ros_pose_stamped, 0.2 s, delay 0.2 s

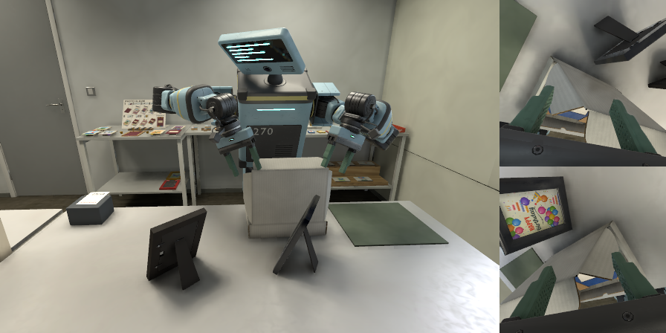R 575 -147 257, 12 35 -93, -33 -87 -37, 71. L 570 134 258, 14 -35 -93, 31 -87 37, 71. Base. Camera 1368 -174 536, -95 4 -32, 5 100 0
right_pose: {position: {x: 0.5755, y: -0.1474, z: 0.2567}, orientation: {x: -0.967, y: 0.174, z: -0.026, w: 0.187}}
right_gripper: {position: 0.0710}
left_pose: {position: {x: 0.5701, y: 0.1343, z: 0.2583}, orientation: {x: 0.967, y: 0.169, z: 0.037, w: 0.187}}
left_gripper: {position: 0.0708}
base: {forward: 0.0000, left: 0.0000, turn_left: 0.000}

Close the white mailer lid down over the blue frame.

right_pose: {position: {x: 0.5303, y: -0.1357, z: 0.2199}, orientation: {x: -0.967, y: 0.172, z: -0.027, w: 0.187}}
left_pose: {position: {x: 0.5234, y: 0.1235, z: 0.2211}, orientation: {x: 0.967, y: 0.171, z: 0.038, w: 0.187}}
base: {forward: 0.0000, left: 0.0001, turn_left: 0.000}
